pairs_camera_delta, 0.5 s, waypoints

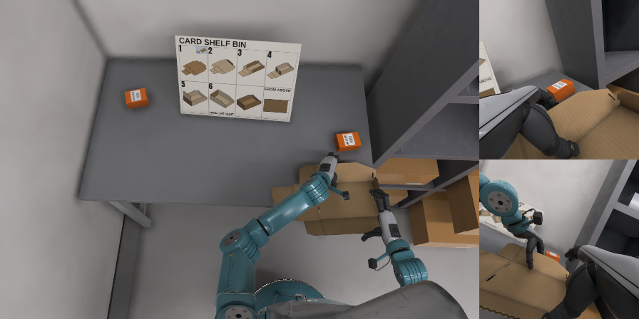R 411 179 1106, -29 -13 95, 16 -98 -9, 96, tips 15 -31 111, 21 125 111, 4 126 111. L 339 48 1206, 46 28 85, -13 96 -24, 68, tips 16 -5 124, 21 -88 125, 4 -88 125. Base. Camera 1167, -1 -37 -93

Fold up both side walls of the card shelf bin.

R: position x=-1 y=-15 z=+11 rotation rx=-1.9 ry=-0.4 rz=-0.9 thumb thumb_x=+0 thumb_y=+3 thumb_z=+3 index index_x=+0 index_y=-4 index_z=+2 middle middle_x=+0 middle_y=-2 middle_z=+1 | L: position x=+0 y=+11 z=-19 rotation rx=+0.0 ry=-0.2 rz=-0.5 thumb thumb_x=+0 thumb_y=+0 thumb_z=+0 index index_x=+0 index_y=+0 index_z=+1 | base forward=+0 left=+0 turn_left=+0.0
